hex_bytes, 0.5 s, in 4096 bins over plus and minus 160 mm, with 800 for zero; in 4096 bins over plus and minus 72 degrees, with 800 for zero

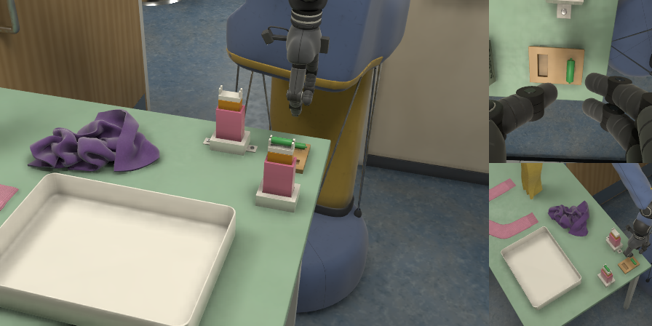R 130 668 1128, 0 100 1, 25 -1 97, 28, tips 0 -26 176, 15 25 178, -15 24 178. Camera 803, 1 60 80, 100 -2 0

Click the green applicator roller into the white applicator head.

7CB80CB508058087FFD18800800800800800800800800800
